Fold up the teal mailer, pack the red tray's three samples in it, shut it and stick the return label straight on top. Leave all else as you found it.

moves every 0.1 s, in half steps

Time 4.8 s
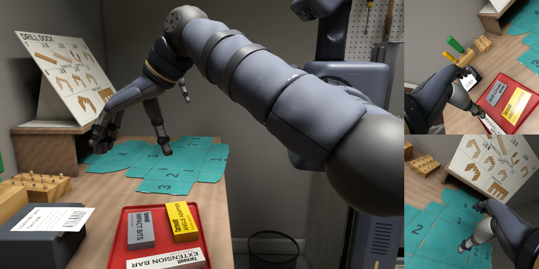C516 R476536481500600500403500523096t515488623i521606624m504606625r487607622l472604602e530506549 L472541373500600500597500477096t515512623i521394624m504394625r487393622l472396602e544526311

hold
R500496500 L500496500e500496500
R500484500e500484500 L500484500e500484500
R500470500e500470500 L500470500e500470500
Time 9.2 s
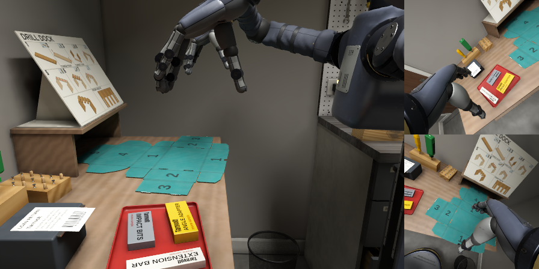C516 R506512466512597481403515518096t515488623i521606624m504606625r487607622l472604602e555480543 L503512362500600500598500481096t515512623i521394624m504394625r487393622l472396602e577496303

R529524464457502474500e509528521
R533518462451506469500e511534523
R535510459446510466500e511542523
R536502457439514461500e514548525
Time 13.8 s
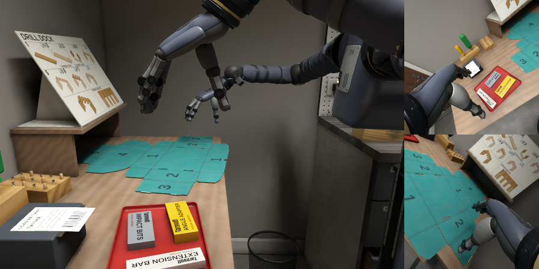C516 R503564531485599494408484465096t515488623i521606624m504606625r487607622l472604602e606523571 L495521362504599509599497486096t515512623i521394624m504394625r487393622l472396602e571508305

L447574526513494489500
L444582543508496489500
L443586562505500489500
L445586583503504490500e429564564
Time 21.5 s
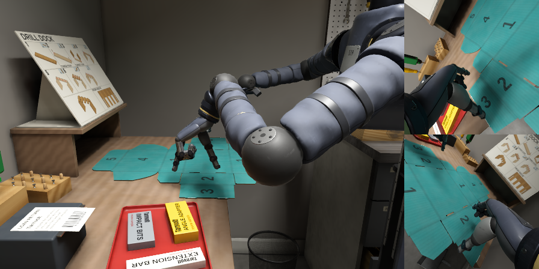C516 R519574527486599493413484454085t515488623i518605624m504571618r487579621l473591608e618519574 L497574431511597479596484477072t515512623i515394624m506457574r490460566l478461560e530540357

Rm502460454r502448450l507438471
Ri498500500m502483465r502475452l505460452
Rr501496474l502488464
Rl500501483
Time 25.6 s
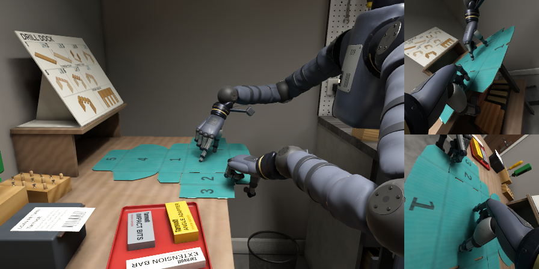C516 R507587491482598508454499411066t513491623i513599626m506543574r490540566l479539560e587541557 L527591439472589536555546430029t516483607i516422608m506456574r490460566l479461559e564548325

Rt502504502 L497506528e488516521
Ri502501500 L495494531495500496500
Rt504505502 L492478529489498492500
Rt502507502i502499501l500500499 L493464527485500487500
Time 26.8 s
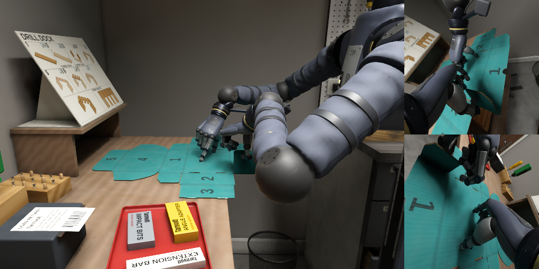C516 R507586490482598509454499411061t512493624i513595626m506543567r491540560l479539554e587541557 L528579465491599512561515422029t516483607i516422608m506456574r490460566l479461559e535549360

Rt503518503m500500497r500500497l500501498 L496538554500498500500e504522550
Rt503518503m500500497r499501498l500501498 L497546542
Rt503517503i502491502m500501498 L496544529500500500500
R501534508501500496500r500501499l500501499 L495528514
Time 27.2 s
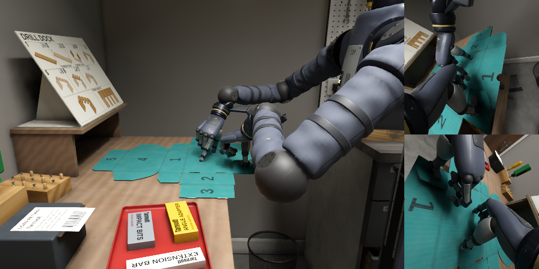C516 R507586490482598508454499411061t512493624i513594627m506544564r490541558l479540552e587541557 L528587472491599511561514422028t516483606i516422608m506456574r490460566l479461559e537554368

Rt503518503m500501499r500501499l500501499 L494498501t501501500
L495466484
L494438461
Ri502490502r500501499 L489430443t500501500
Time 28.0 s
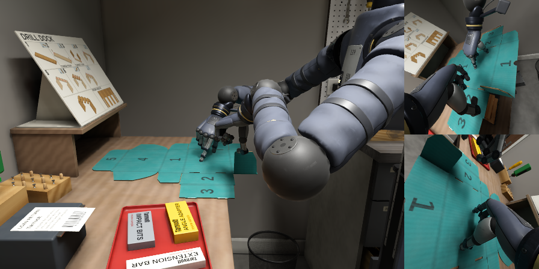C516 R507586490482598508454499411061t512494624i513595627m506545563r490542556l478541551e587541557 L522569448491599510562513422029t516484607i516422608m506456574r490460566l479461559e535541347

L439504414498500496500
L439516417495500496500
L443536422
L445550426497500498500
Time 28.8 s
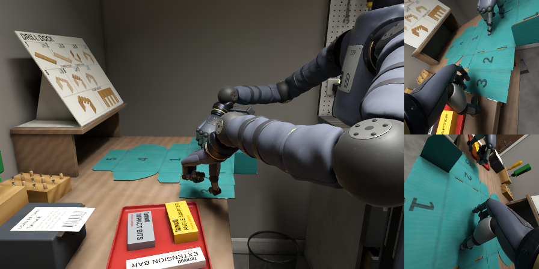C516 R507586490482598508454499411061t512494624i513595627m506545563r490542556l478541551e587541557 L503584418495600507562509422029t516484607i516422608m506456574r490460566l479461559e550529322

L488540499
L494530508
L495518514
L495510516
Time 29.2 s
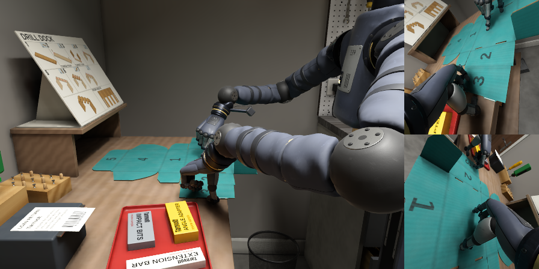C516 R507586490482598508454499411061t512494624i513595627m506545563r490542556l478541551e587541557 L502590419495600507562509422029t516484607i516422608m506456574r490460566l479461559e550532323

L496504519
L496502519
L495496514
L495488514t501499500
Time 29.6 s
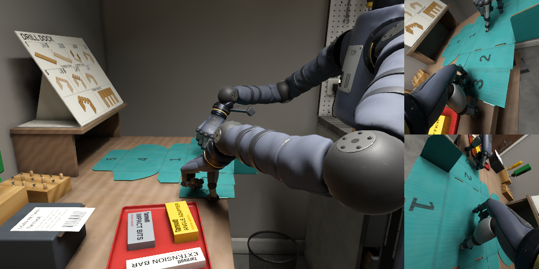C516 R507586490482598508454499411061t512493624i513595627m506545563r490542556l478541551e587541557 L502590420495600507562508422031t514485607i516422608m506456574r490460566l479461559e549533325

L495476514
L495466516t503497499e488486503
L495460521
L495460528t504496498
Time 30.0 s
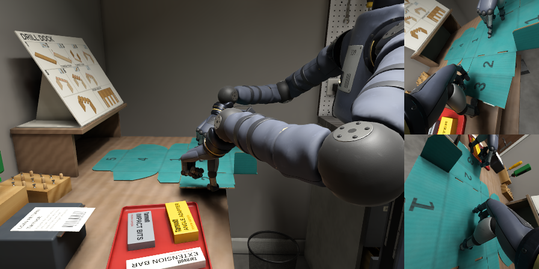C516 R507586490481598508454499411061t512493624i513595627m506545563r490542556l478541551e587541557 L502582422495600507562509422031t514486608i516422608m506456574r490460566l479461559e547531325

L497462535t504496498
L496466539
L496472544t505496498
L494476535
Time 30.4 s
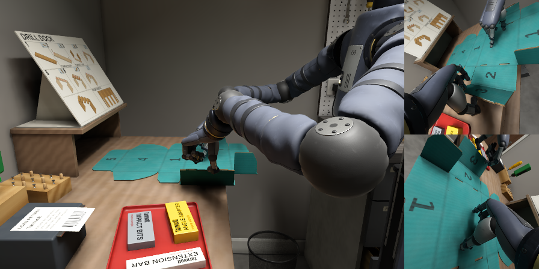C516 R507586490482598508454499411061t512494624i513595627m506545563r490542556l478541551e587541557 L502574429495600507561509422027t517482606i516422608m506456574r490460566l479461559e542530329

L495476521
L495478506t499502501
L496484499t498503501
L494490498t497503501
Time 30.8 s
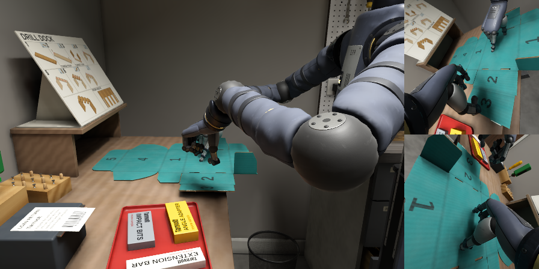C516 R507586490482598508454499411061t512494624i513595627m506545563r490542556l478541551e587541557 L502570430495600507562509422028t517483607i516422608m506456574r490460566l479461559e541529330

L493496500
hold
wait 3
L495504504
L492506504
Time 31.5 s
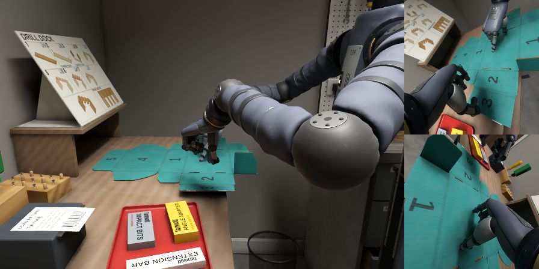C516 R507586490482598508454499411061t512494624i513595627m506545563r490542556l478541551e587541557 L502569430495600507562509422029t516484607i516422608m506456574r490460566l479461559e541529330

L491506506498500499500
L492504504
hold
hold
L454504516
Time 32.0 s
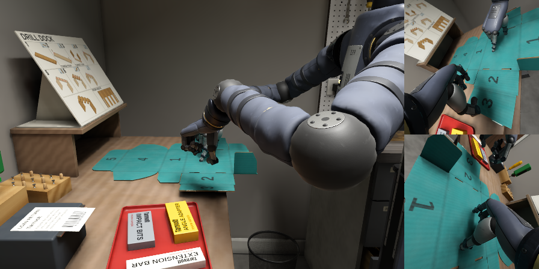C516 R507586490482598508454499411061t512494624i513595627m506545563r490542556l478541551e587541557 L501569430495600506562508422029t516484607i516422608m506456574r490460566l479461559e540529331

L413508531
L405526535
L418546532e473514547
L430562526e480518545
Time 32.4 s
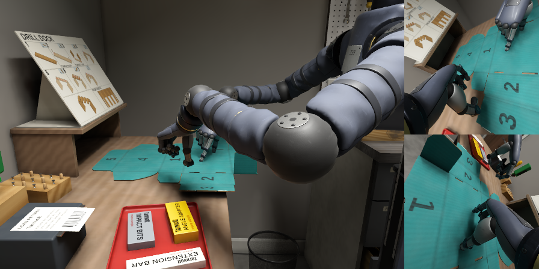C516 R507586490482598508454499411061t512494624i513595627m506545563r490542556l478541551e587541557 L486573436495600506562508422029t516484607i516422608m506456574r490460566l479461559e533531341

R499536509 L440568521e486522539
L460564518
L478552514
L489540509
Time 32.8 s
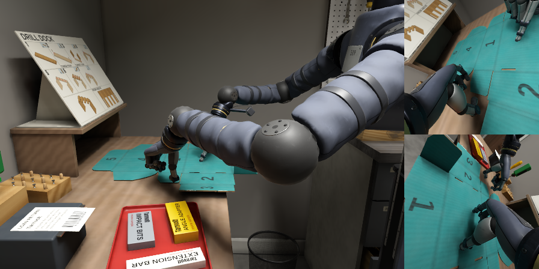C516 R507586490482598508454499411061t512494624i513595627m506545563r490542556l478541551e587541557 L476586440495600506562508422029t516484607i516422608m506456574r490460566l479461559e531536348

L494532508
L495522511
L494512515
L496508519
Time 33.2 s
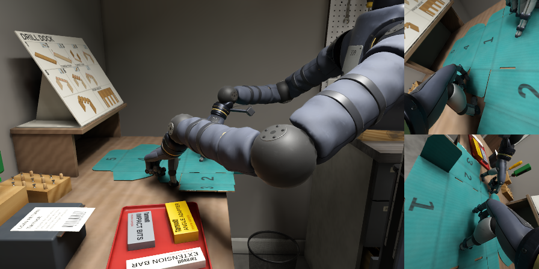C516 R507586490482598508454499411061t512494624i514595627m506545563r490542556l478541551e587541557 L475590442495600507562508422029t515484607i516422608m506456574r490460566l479461559e531538351

L496506519t501500500
L495502516
L495496514
L495482516t504498499
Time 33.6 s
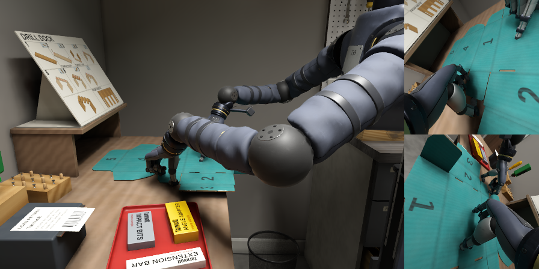C516 R507586490482598508454499411061t512494624i513595627m506545563r490542556l478541551e587541557 L475590443495600506562508422031t513485608i516422608m506456574r490460566l479461559e531538352

L496470519
L496464522t505497499
L498464526t506496498
L497466528503500500500
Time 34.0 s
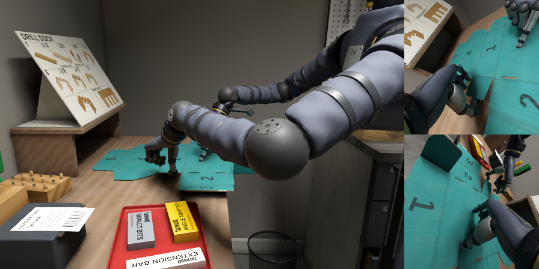C516 R507586491482598509454499411061t512494624i513595627m506545563r490542556l478541551e587541557 L475582445494600506562508422030t514485607i516422608m506456574r490460566l479461559e529535353

L498472523504500501500t506496498
L497484508510498507500t505498499
L494496491516498512500
R501536508 L492512477521500515500
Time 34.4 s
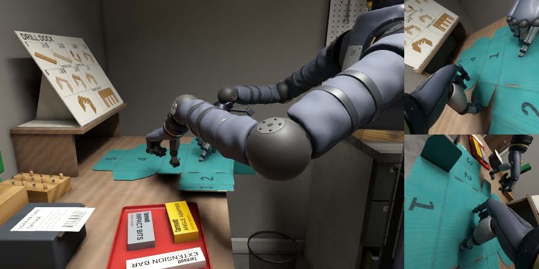C516 R507586491482598509454499411061t513494625i513595627m506545563r490542556l478541551e587541557 L475577446489598514561517423027t519481606i516422608m506456574r490460566l479461559e531536349

L490528473523500516500t498502501
L492538477516500512500t497502501
R500536507 L493542485508500506500t497502501
L493536493t498501500e510506493
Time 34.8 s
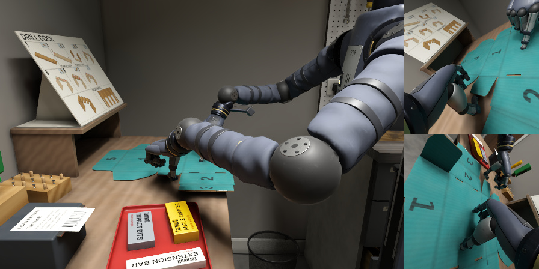C516 R507586491482598509454499411061t512494625i513595626m506545563r490542556l478541551e587541557 L474583441481595525559532425029t517483607i516422608m506456574r490460566l479461559e538540343

L495526496e505502496
L496514499500500500500e503502500
L494508501e503502500
R501536508 L493506503e499500502
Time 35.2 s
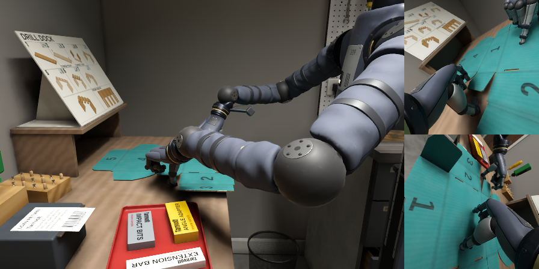C516 R507586491482598509454499411061t512494624i513595627m506545563r490542556l478541551e587541557 L474587440480594526558533426029t516484607i516422608m506456574r490460566l479461559e538541342

L494504505
hold
hold
L494506515
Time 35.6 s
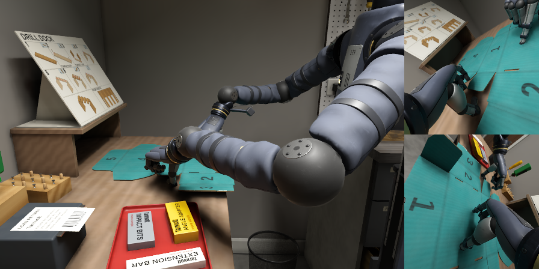C516 R507586491482598509454499411061t512494625i513595626m506545563r490542556l478541551e587541557 L474587440480594526558533426029t516484607i516422608m506456574r490460566l479461559e538541342

L493508530
L495502534
L495492534497500498500
L494478533492500494500
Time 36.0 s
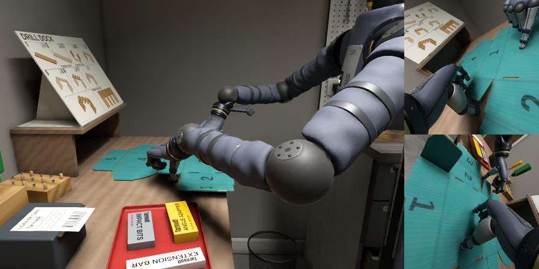C516 R507586491482598509454499411061t512494625i513595626m506545563r490542556l478541551e587541557 L474586447480595525559532426029t516484607i516422608m506456574r490460566l479461559e536542347

R499536509 L494468535490500490500
L495468541487500488500
L496474549484500488500
L496484556485500489500
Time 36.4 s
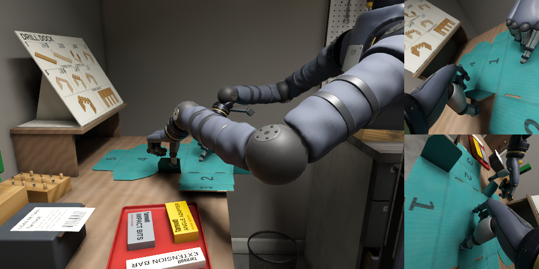C516 R507586491482598509454499411061t513494625i513595627m506545563r490542556l478541551e587541557 L474579455488598516561520423029t516484607i516422608m506456574r490460566l479461559e529538357

L495494561490500493500
L497508562495500496500
L495520561e489502553
L496536554500500497500t502498499
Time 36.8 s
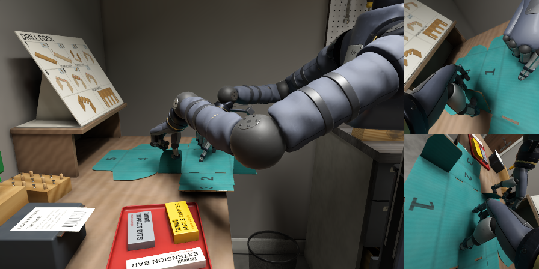C516 R507586491482598509454499411061t513494625i513595627m506545563r490542556l478541551e587541557 L475579467491599511561514422030t515484607i516422608m506456574r490460566l479461559e525538370

L496544546
L495548534
L495542521t501500500
L494522508t501500500
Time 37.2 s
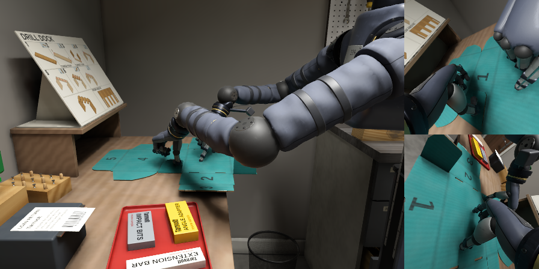C516 R507586491482598509454499411061t513494625i513595627m506545563r490542556l478541551e587541557 L475588475492599511561514422028t516483606i516422608m506456574r490460566l479461559e526541377

L495496496
L494466481
L491438464t500501500
L492436453
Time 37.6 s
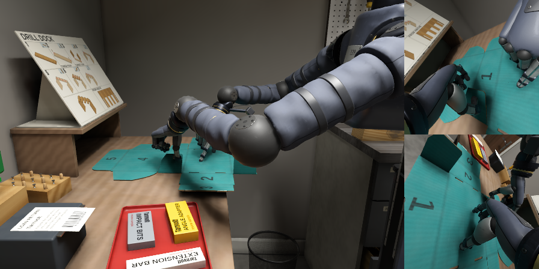C516 R507586491482598509454499411061t513494625i513595627m506545563r490542556l478541551e587541557 L475580470491599511561514422029t517483607i516422608m506456574r490460566l479461559e525538372

L494446451
L493462463t499500500
L492480477
L493492490
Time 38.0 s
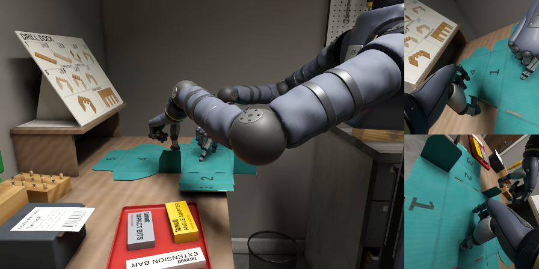C516 R507586491482598509454499411061t513494625i513595627m506545563r490542556l478541551e587541557 L475570461491599512561515422029t516483607i516422608m506456574r490460566l479461559e524534364

hold
hold
hold
hold
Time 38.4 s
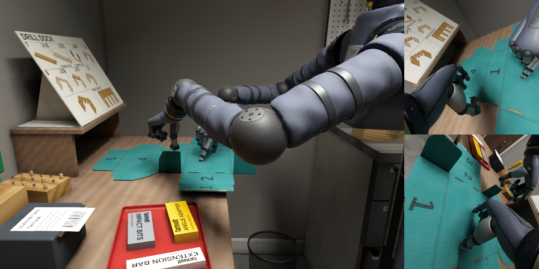C516 R507586491482598509454499411061t513494625i513595627m506545563r490542556l478541551e587541557 L475570461491599511561514422029t516483607i516422608m506456574r490460566l479461559e524534363

hold
hold
hold
R500518510t503515503i502491502m500500501r499500500 L517504515496504502500t500503502i499498502
R500500510t502500500i501505499m500499511r500498510l501498509 L539502528490510503500t499504504i499496504
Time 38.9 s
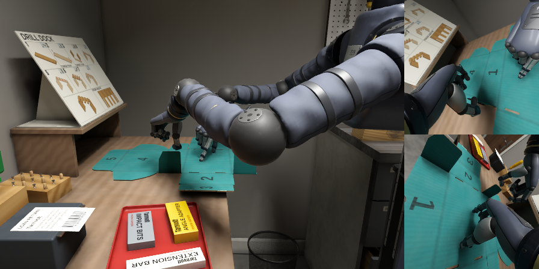C516 R507586491482598509454500411058t513497625i514595627m506545563r490542556l478541551e587541558 L476570461491599511560514421030t516484607i516422608m506456574r490460566l479461559e524534363

R497484510t502504501i501500500r500498509l501498508 L548500532488512503500t499504505i499495506e492492519
R496470509t501511501i501490501m500500505r500499505l500499504 L551496529489512505500t499504504i499496505e491490516
R496462509t502529501i502471502m500500497r500501498l500501498e495478511 L556494525491510506500t500505507i500496506
R495466511500502500500t501533498i502467499m500500497r500500497 L554494524489510505500t500503505i500497505
